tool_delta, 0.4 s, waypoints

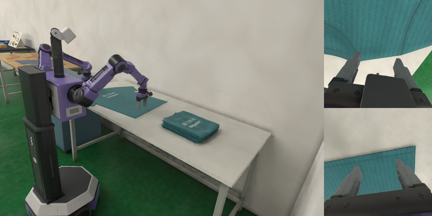R -104 634 1523, 0 100 -1, -52 0 -85, 76. L -633 634 1849, 0 100 0, -52 0 -85, 76. Base. Camera 696, 3 38 92, 100 -9 0

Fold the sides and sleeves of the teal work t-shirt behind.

R498499548500500500500 L504499548500500501500 B500500500
